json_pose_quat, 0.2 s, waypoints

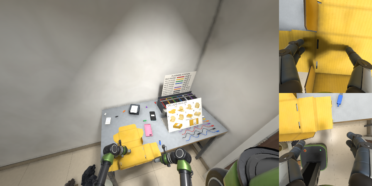R 388 -258 901, 38 2 -92, 4 -100 -1, 110, tips 0 -64 145, 12 63 147, -12 64 146. L 509 39 840, 21 3 -98, 3 -100 -2, 110, tips 0 64 146, 12 -63 146, -12 -63 146. Base. Head -13 37. Camera 114 -19 1776, 78 -18 -60, -22 -98 0
{"right": {"position": [0.388, -0.258, 0.901], "rotation": [0.007, -0.980, -0.018, -0.196], "gripper": 0.110, "thumb": [0.000, -0.064, 0.145], "index": [0.012, 0.063, 0.147], "middle": [-0.012, 0.064, 0.146]}, "left": {"position": [0.509, 0.039, 0.840], "rotation": [0.013, -0.994, -0.016, -0.105], "gripper": 0.110, "thumb": [0.000, 0.064, 0.146], "index": [0.012, -0.063, 0.146], "middle": [-0.012, -0.063, 0.146]}, "base": [0.000, 0.000, 0.000], "head": [-0.224, 0.642]}

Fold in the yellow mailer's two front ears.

{"right": {"position": [0.386, -0.263, 0.858], "rotation": [0.008, -0.974, -0.018, -0.225], "gripper": 0.111, "thumb": [0.000, -0.065, 0.145], "index": [0.012, 0.063, 0.146], "middle": [-0.012, 0.063, 0.147]}, "left": {"position": [0.507, 0.040, 0.832], "rotation": [0.024, -0.994, -0.016, -0.103], "gripper": 0.112, "thumb": [0.000, 0.066, 0.146], "index": [0.012, -0.063, 0.147], "middle": [-0.012, -0.061, 0.147]}}
